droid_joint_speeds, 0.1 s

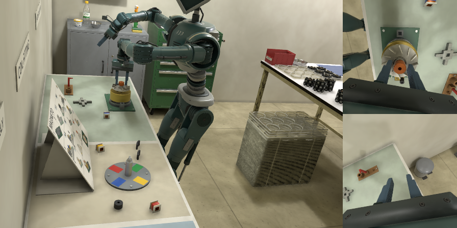R joints 111 79 -109 123 -119 70 63, 479 -372 1085, 59 -15 -79, -24 -97 0, 33. L joints 90 16 -99 103 -92 82 166, 389 0 979, 0 0 -100, 98 -20 0, 39. Torso joints 459. Base. Camera 665 1734 1649, -29 -86 -42, -96 25 14

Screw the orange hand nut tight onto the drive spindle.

[0.00, 0.00, 0.00, 0.00, 0.00, 0.00, 0.00, 0.70, 0.00, 0.00, 0.00, 0.00, 0.00, 0.00, 0.00, 0.98, 0.000, 0.000, 0.000, 0.00]
